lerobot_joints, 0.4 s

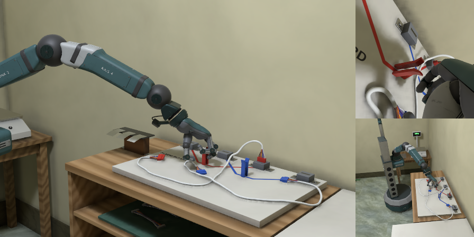R joints 76 54 63 19 -40, 237 -747 49, -32 -32 -89, 71 -71 0, 24, tips 17 20 107, 16 74 108, 6 44 74. Torso joints 478. Base. Camera -1012 -1205 505, 89 39 -24, 40 -92 2
{"j1.pos": 75.9, "j2.pos": 54.1, "j3.pos": 63.0, "j4.pos": 18.6, "j5.pos": -40.1, "grip.pos": 25, "thumb_x.pos": 16.6, "thumb_y.pos": 19.9, "thumb_z.pos": 106.9, "index_x.pos": 16.5, "index_y.pos": 74.1, "index_z.pos": 107.6, "middle_x.pos": 6.5, "middle_y.pos": 43.7, "middle_z.pos": 74.4, "t1.pos": 478.3, "forward.pos": 0.0, "left.pos": 0.0, "turn_left.pos": 0.0}

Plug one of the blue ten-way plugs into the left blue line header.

{"j1.pos": 76.0, "j2.pos": 55.8, "j3.pos": 63.8, "j4.pos": 15.9, "j5.pos": -40.1, "grip.pos": 25, "thumb_x.pos": 16.5, "thumb_y.pos": 19.8, "thumb_z.pos": 106.9, "index_x.pos": 16.5, "index_y.pos": 74.1, "index_z.pos": 107.6, "middle_x.pos": 6.5, "middle_y.pos": 43.8, "middle_z.pos": 74.4, "t1.pos": 478.3, "forward.pos": 0.0, "left.pos": 0.0, "turn_left.pos": 0.0}
